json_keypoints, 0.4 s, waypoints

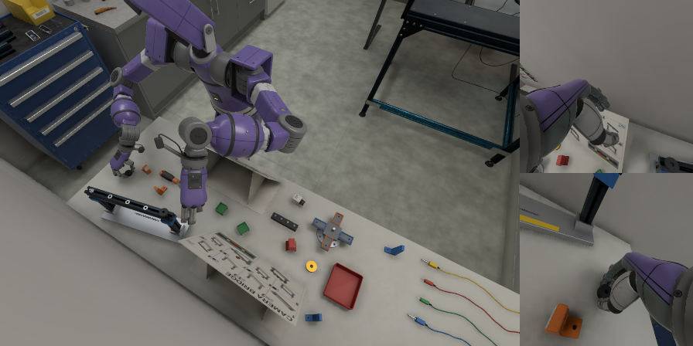R 486 -235 15, 0 0 -100, 95 -31 0, 23, tips 15 27 124, 24 64 125, 6 65 125, -10 40 65. L 576 299 400, 20 -24 -95, -72 -69 2, 54, tips 15 -12 124, 23 -81 125, 7 -81 125, -10 -40 66. Base. Camera 725 619 1063, -45 -25 -85, -50 87 1
{"right": {"points": [486.3, -235.1, 134.5, 466.0, -227.8, 14.5, 506.7, -241.3, 14.5], "thumb": [14.6, 26.7, 124.2], "index": [24.1, 63.8, 125.1], "middle": [6.4, 65.4, 125.0], "ring": [-9.7, 40.4, 64.5]}, "left": {"points": [552.4, 327.7, 514.1, 549.1, 273.8, 400.7, 602.6, 324.8, 399.1], "thumb": [14.9, -12.3, 124.3], "index": [23.3, -81.1, 125.1], "middle": [6.6, -81.2, 125.4], "ring": [-9.7, -39.9, 65.7]}, "base": [0.0, 0.0, 0.000]}

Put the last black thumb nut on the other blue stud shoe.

{"right": {"points": [486.1, -235.6, 150.6, 473.6, -231.1, 30.6, 499.0, -239.6, 30.6], "thumb": [16.7, 50.1, 116.9], "index": [22.3, 52.6, 121.7], "middle": [5.5, 53.9, 120.5], "ring": [-9.7, 40.4, 60.4]}, "left": {"points": [552.8, 327.5, 514.2, 549.6, 273.8, 400.8, 602.8, 324.5, 399.2], "thumb": [14.8, -12.5, 124.3], "index": [23.3, -81.0, 125.1], "middle": [6.6, -81.0, 125.4], "ring": [-9.8, -40.2, 65.3]}}
